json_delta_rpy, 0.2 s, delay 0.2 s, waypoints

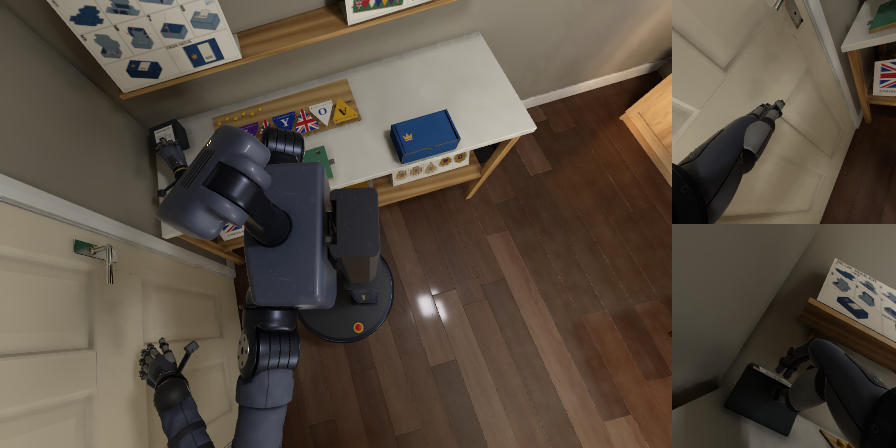R 651 -501 827, 48 -75 -46, 17 -44 88, 18, tips 15 31 124, 24 63 125, 6 63 125, -10 40 66, -22 39 60. L 424 277 892, 7 -2 -100, -94 34 -7, 29, tips 55 -104 74, 26 -143 97, 4 -153 102, -17 -145 98, -40 -123 85. Base. Camera -128 178 1806, 9 -32 -94, -99 1 -10

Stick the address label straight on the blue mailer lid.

{"right": {"position": {"x": 0.9, "y": -0.3, "z": -0.6}, "rotation": {"roll": 0.1, "pitch": 0.0, "yaw": 0.0}, "grip": 0.08, "thumb": {"thumb_x": 0.0, "thumb_y": 5.0, "thumb_z": 0.0}, "index": {"index_x": 0.0, "index_y": -5.0, "index_z": 0.0}, "middle": {"middle_x": 0.0, "middle_y": -5.0, "middle_z": 0.0}, "ring": {"ring_x": -0.1, "ring_y": -0.2, "ring_z": -0.3}, "little": {"little_x": 0.2, "little_y": 0.0, "little_z": 0.0}}, "left": {"position": {"x": -0.1, "y": 0.3, "z": 1.1}, "rotation": {"roll": -0.2, "pitch": -0.3, "yaw": -0.4}, "thumb": {"thumb_x": 0.1, "thumb_y": -0.4, "thumb_z": 0.2}, "index": {"index_x": 0.0, "index_y": -0.1, "index_z": -0.1}, "middle": {"middle_x": -0.2, "middle_y": 0.1, "middle_z": -0.7}, "ring": {"ring_x": 0.0, "ring_y": 0.6, "ring_z": 0.7}, "little": {"little_x": 0.0, "little_y": -0.5, "little_z": -0.3}}, "base": {"forward": 0.2, "left": 0.0, "turn_left": 0.0}}
